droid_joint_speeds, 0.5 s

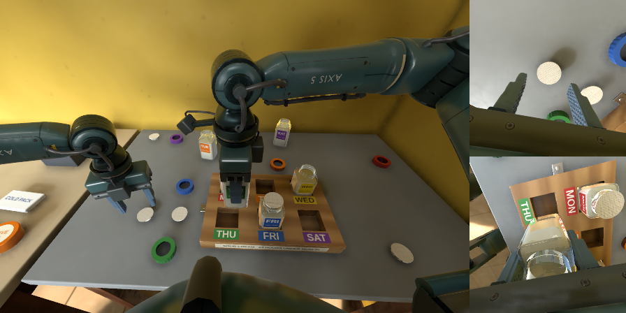R joints 109 25 -93 116 -72 88 9, 344 -45 162, 0 -1 -100, 99 -16 0, 54. L joints 106 50 -112 118 -86 77 -104, 398 199 61, 1 1 -100, 17 -98 -1, 60. Torso joints 288. Base. Head -8 41. Camera 113 -11 444, 75 -10 -66, -13 -99 0

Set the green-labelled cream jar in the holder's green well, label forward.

[-0.16, -0.14, -0.18, -0.02, -0.23, -0.20, 0.11, 0.60, 0.00, 0.00, 0.00, 0.00, 0.00, 0.00, 0.00, 0.46, 0.002, 0.000, 0.000, 0.000, 0.00, 0.00]
